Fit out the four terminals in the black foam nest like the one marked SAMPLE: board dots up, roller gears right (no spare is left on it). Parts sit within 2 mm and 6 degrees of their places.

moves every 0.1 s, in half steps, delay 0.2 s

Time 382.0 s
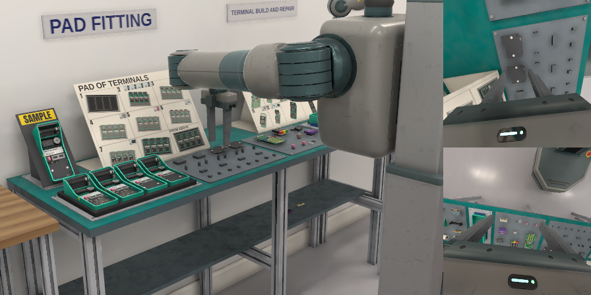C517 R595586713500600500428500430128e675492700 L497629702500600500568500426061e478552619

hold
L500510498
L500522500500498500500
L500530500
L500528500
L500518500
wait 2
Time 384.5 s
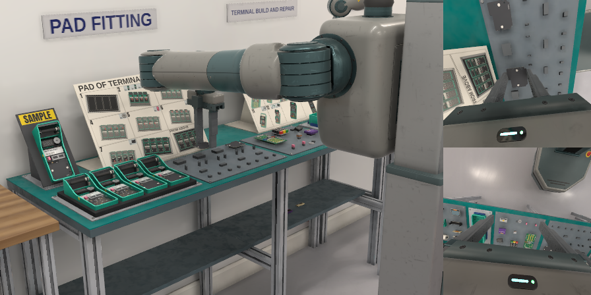C517 R595586713500600500428500430128e675492700 L485625683499600501568501427053e459550601

L431476379
L431478379
L431482379
L429488379
L429496379
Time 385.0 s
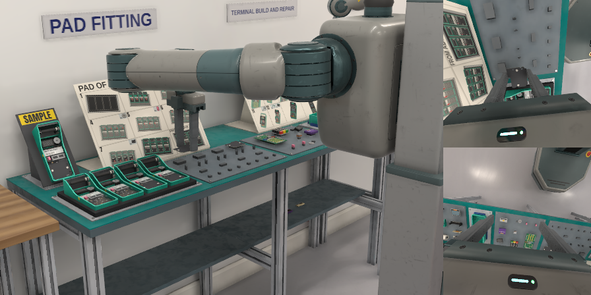C517 R595586713500600500428500430128e675492700 L471620659500600501568501427053e444546578

L431504379
L431510379
L431514379
L431516379
L431518379e493502378
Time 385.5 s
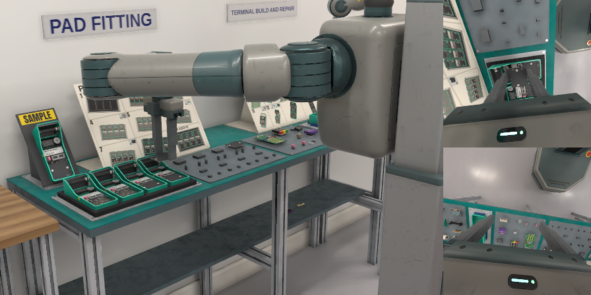C517 R595586713500600500428500430128e675492700 L457620635500600500568500427053e436545552

L433520383e499502380
L437520390e504502391
L444520404e507504405
L458516427e507504429
L472512448e505502456
